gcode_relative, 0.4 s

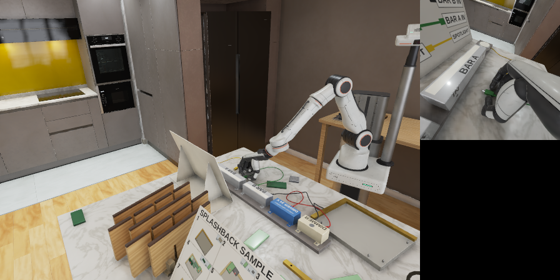R 509 -463 -2, 32 -11 -94, -30 -95 0, 12, tips 24 43 154, 25 91 156, 9 62 105, -14 57 94, -30 56 84. Base. Camera 1623 164 795, -72 -57 -40, -60 80 -4

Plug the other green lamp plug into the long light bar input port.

G91 G1 X0.1 Y0.1 Z-0.6 A0.0 B0.0 C0.0 S6.5
M100 (thumb) -0.3 3.7 0.6
M100 (index) -0.7 -3.8 0.9
